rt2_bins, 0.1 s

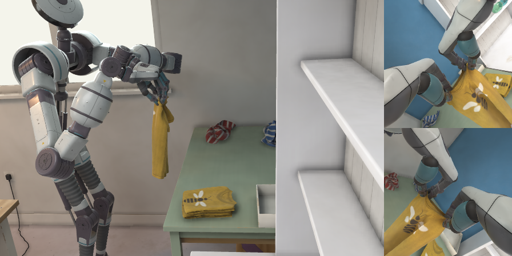R 586 -190 1218, 39 8 -92, 71 60 36, 0, tips 23 45 154, 26 67 156, 5 63 155. L 560 -89 1218, 38 8 -92, -91 22 -36, 0, tips 19 -43 153, 28 -63 155, 4 -63 155. Base. Camera 1173 -1713 1685, -27 90 -35, 96 26 -7

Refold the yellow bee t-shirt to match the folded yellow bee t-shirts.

0 123 138 119 128 129 126 255 128 128 128 128 128 128 128 128 128 124 138 119 128 128 126 255 128 128 128 128 128 128 128 128 128 128 128 128
